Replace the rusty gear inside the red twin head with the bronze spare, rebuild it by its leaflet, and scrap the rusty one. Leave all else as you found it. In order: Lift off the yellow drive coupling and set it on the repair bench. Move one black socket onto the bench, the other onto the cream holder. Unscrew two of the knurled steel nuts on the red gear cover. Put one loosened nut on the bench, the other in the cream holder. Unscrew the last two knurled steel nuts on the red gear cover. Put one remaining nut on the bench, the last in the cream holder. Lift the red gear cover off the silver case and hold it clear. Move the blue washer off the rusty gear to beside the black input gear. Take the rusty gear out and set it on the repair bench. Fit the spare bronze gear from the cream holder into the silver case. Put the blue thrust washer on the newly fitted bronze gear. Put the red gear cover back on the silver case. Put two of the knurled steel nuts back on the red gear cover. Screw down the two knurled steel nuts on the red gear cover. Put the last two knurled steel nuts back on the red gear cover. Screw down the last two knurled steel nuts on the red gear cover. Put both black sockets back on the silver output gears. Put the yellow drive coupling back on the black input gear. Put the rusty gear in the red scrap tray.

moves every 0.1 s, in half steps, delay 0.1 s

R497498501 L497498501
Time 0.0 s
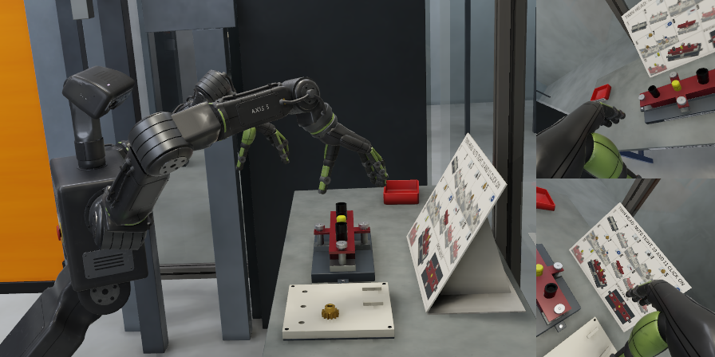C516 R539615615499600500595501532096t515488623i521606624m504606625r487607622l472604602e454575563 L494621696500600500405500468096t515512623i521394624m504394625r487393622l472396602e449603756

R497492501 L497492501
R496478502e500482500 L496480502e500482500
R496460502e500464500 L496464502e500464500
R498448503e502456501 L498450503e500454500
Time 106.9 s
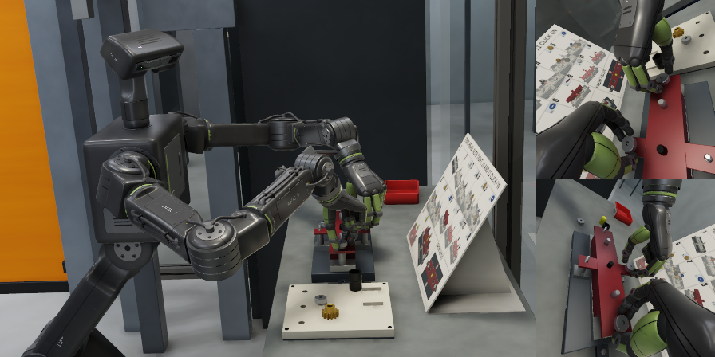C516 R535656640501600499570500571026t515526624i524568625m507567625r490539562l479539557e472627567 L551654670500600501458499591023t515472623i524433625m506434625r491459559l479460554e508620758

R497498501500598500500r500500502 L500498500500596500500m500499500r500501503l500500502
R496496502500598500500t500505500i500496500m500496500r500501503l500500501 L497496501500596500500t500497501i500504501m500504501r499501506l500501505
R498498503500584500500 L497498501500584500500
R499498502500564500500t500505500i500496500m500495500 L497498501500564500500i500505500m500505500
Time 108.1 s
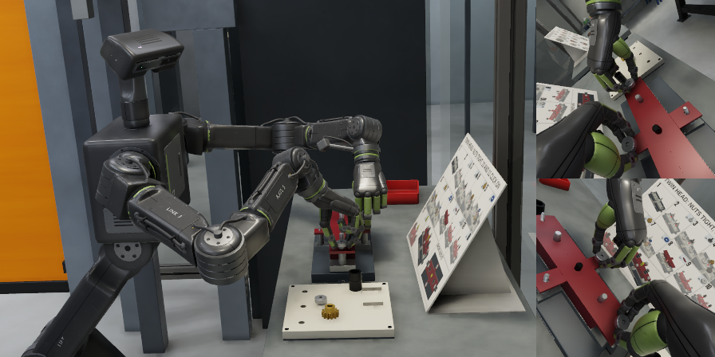C516 R535656640500600499593500536016t516532624i524563625m505562625r490540563l479539557e473630570 L552654670500600501498499600016t514469624i524438625m506437625r490460563l479461556e509621752

R501498503500410500500r500500497l500500498 L496498502499410497500t502482494r500499497l500500498
R499496502500410500500i499490497r500500497l500500498 L496498502498410499500l500499498
R499498502500410500500 L496496502498410499500i499511496r500499497l500499498
R499498502500404500500t501520493r500501498l500501498 L496496502498404499500
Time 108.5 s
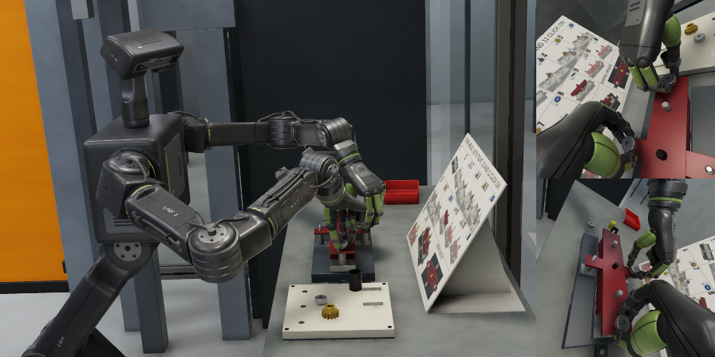C516 R535656640500600499549501587016t515531624i524563625m506562625r491540560l479540554e473628569 L551654670500600500435500576016t516468624i524437626m506438625r490460559l478460554e508618759

R498498503500404500500 L497496501498404499500t500483494r500499498l500499498
R498498503498416499500e549488553 L497496501500416500500
R498496503498436499500r499501499l500501499e538480541 L497496501501436498500
R498494503498466499500 L499494502503466499500i498510497r500498499
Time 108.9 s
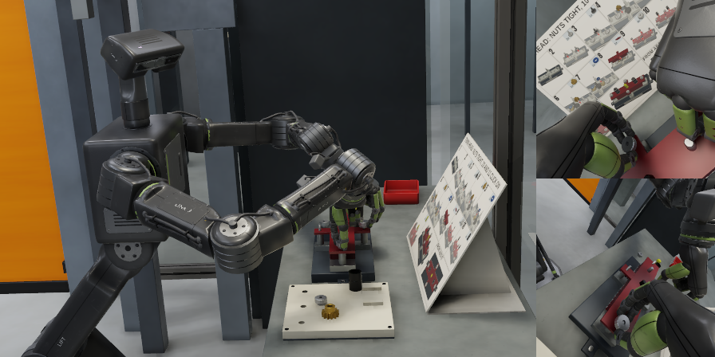C516 R535656640500600500483500599016t514532624i524563625m506562625r491541558l479541552e483627579 L551654670500600499402500518016t515469624i525438625m506438625r490459557l478459551e510616750

R498492503 L498492503502490501500t502483495i498509498l500499500
Rr500501499l500500499 Lt501488497i498507499m500506498
Li498507498
hold
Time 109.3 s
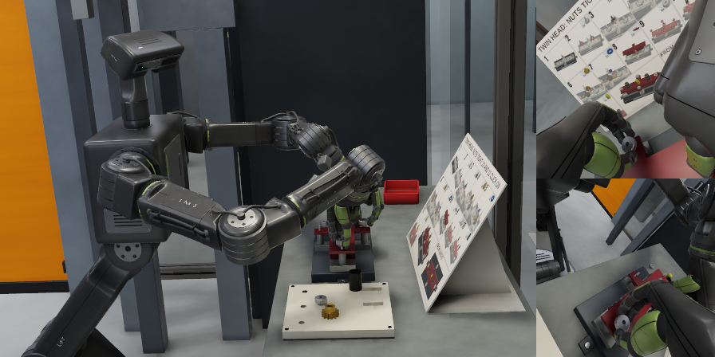C516 R535655640501600500468500595016t514532624i524563625m506562625r490542557l478542551e485625581 L551653670500600500400500503016t515469624i524437626m506438625r490457556l478458551e511616746

hold
hold
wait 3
R497494505 L499496502
R497490505 L499490502
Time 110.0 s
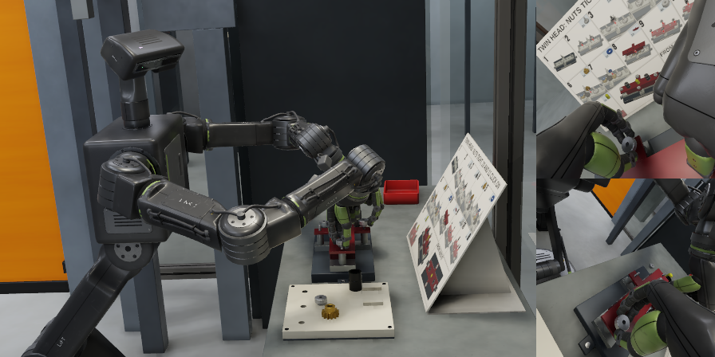C516 R535655640501600500469501595016t514532624i524563625m506562625r490542556l478542551e485625581 L551653670500600500400500503016t515469624i524437626m506438625r490457556l478458551e511616746

R498486503500506500500 L499478502
R498480503500514500500 L498468503500504500500
R498470503500524500500 L494458513500506500500
R496464502500530500500 L491456528500508500500
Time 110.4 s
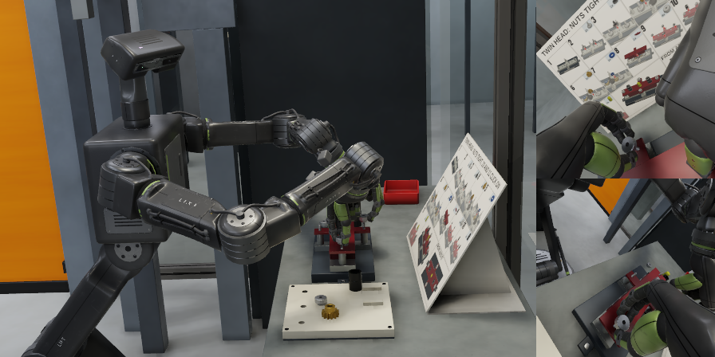C516 R535652641500600500476501597016t514532624i524563625m506562625r490542556l478542551e484624580 L551648670500600500400500505017t515469624i524438626m506438625r490457556l478458551e511613747

R496466499500532500500 L485468548500510500500
R495470497500532500500 L481486566500510500500
R492480487500532500500 L477496578500510500500
R485490478500532500500e466492461 L477498583500510500500
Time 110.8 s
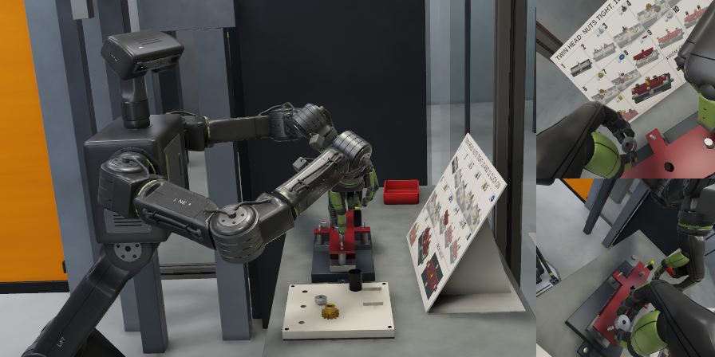C516 R535646640500600499497501600016t514532624i524563625m506562625r490542556l478542551e482622576 L549643679500600500401500511017t515469624i524438626m506438625r490457556l478458551e509612756

R481496471502534501500t503519494i498490497r500501499e457494455 L478498581500510500500
R479496467502536501500e457502460 L476498580499510502500t500487496
R479498467500536500500e454500460 L476498580501510503500
R479498467500536500500e455496463 L478498581502510501500
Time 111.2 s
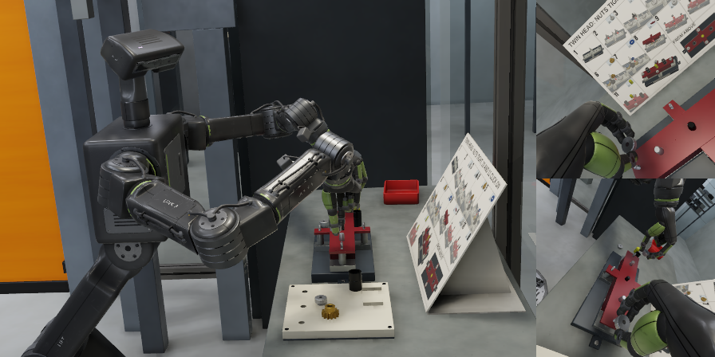C516 R531645634500600500523500597016t514532624i524563625m506562625r490543556l478542551e473621567 L544643697501600500402501519017t514469624i524438626m506438625r490457556l478458551e501614775

R479498467500536500500 L477500583500510500500
R479498467500536500500 L475498582500510500500
R478498469500536500500 L476498580499510502500
R479498467500536500500 L478498581501510503500
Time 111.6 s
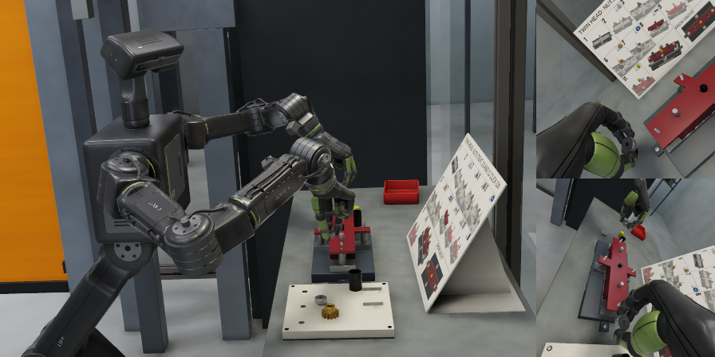C516 R527645627500600500549500587016t514532624i524563625m506562625r490543556l478542551e463620559 L539643715501600500403501526016t514469624i524438626m506438625r490457556l478458551e488614792

R480498468500536500500 L479500580502510501500
R480500468500536500500 L478506577500510500500
R483508472500536500500 L478526570500510500500
R486520477500536500500t503519494i497489496m500491496 L482546557500510500500
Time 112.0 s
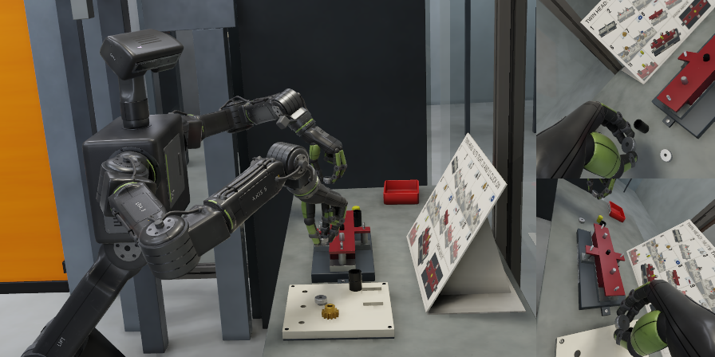C516 R523645620500600500571500570016t514532624i524563625m506562625r490543556l478542551e453619554 L535644733500600500406500533016t514469624i524438626m506438625r490457556l478458551e472614804

R491538485500536500500 L490564534499510502500
R494552491500536500500 L496574514499508502500t501486496
R498562496499534502500 L498574503500506500500
R498564499500534500500 L497564501t501488496
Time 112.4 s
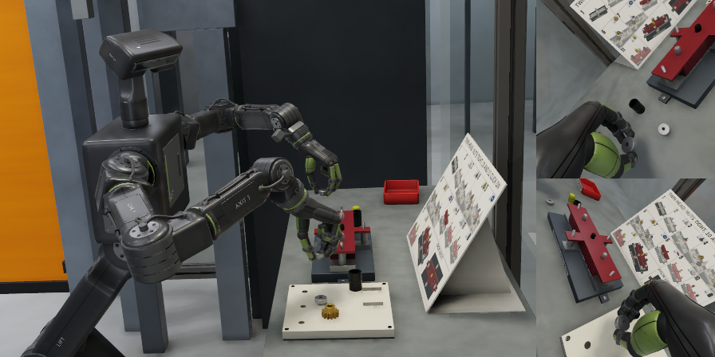C516 R521653616500600500588500548016t515531624i523563625m506562625r490543556l478542551e447620552 L533658741500600500408500540016t514469624i524438626m506438625r490457556l478458551e461615809

R497554501500528500500 L496550499500502500500e496504502
R497540501500522500500 L496536499500502500500
R497530501500514500500 L497522501t501486496
R497522501 L498516499t501487497
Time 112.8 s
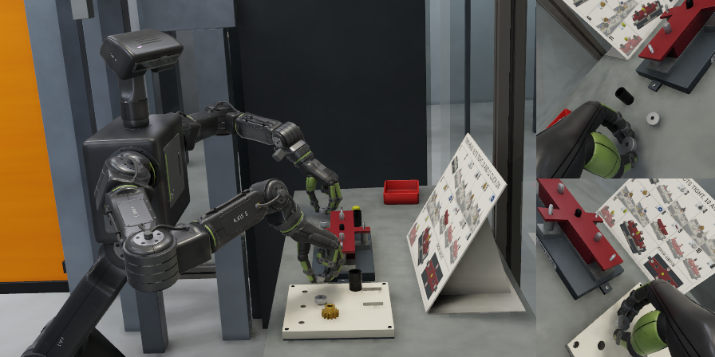C516 R521665616499600500596501528016t515531624i523563625m506562624r490543556l478542551e446624552 L533670741500600500409500542017t514469624i524438626m506438625r490457556l478458551e460617810

R497512501 L498508499
Rt501515496i499492498m500494498 Lt501491497i499505498m500504498
Rt500505499i500497499m500498499 Lt500497499i500502500m500501500
Rt500499500i500501500m500501500 Lt500501500i500499500m500499500
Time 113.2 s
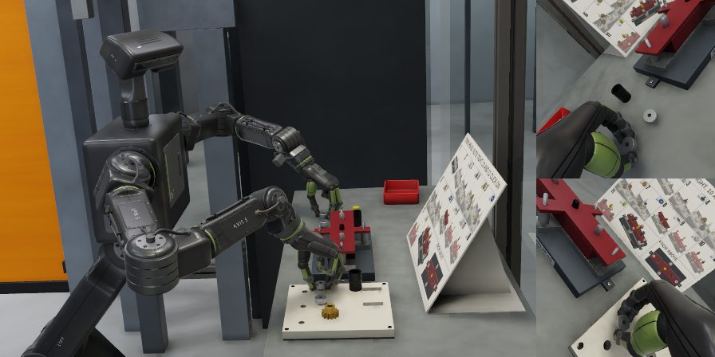C516 R521669616499600500597501526016t515531624i523563625m506562625r490543556l478542551e446625552 L533672741500600500409500542017t514470624i524438625m506438625r490457556l478458551e460618809

Rt500497500i500503500m500503500 Lt500503500i500497500m500497500
Rt500495500i499505500m500505500 Lt500505500i500495500m500495500
Rt501492499i500508500m500508500r500498504l500499504 Lt501507500i500492500m500492500r500502504l501502503
Rt501494499i501505500m500506500l500499503 Lt501504500i500494500r500501503l501503504
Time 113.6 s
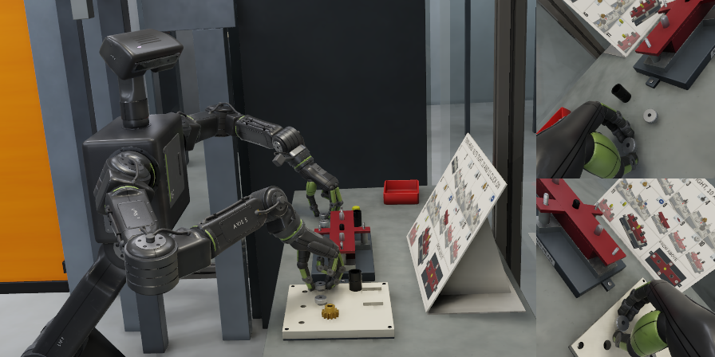C516 R521669616499600500597501526023t514528625i523566625m506565625r490543556l478542551e446625552 L533672741500600500409500542023t514473624i524434626m506435626r490457556l478458551e460618809

Rt500497500i501502500r500498507l501498505 Lm501497499r500502507l500501503
Rl500500503 Lr500500504l501502503
Rr500500504l500500503 Lr500500504l501502503
Rt500501500r500500502l500500503 Lr500500502
